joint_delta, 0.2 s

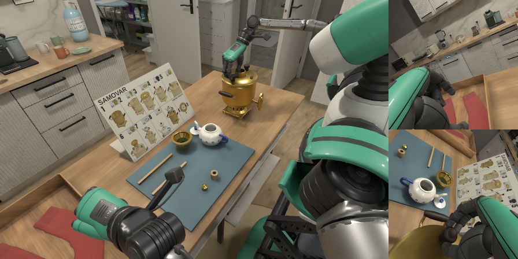R joints 122 68 -112 90 128 -68 -54, 508 -290 241, 0 0 -100, 36 93 0, 21, tips 15 30 124, 24 67 125, 6 65 125, -10 40 65, -22 39 59. L joints 108 125 -92 132 71 -36 34, 412 455 280, 49 -10 -86, -85 -25 -46, 32, tips 16 -14 124, 15 -79 126, 6 -44 74, -10 -40 66, -21 -39 60. Torso joints 266. Base. Camera 94 520 699, 48 -59 -65, -80 -59 -6

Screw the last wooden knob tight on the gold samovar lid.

R510512495521476516550484t501512496i499493498m499493497r500500497l501500497 L500501500501500500500501t500500500i500500500m500500500r500500499l501500499 B500500500
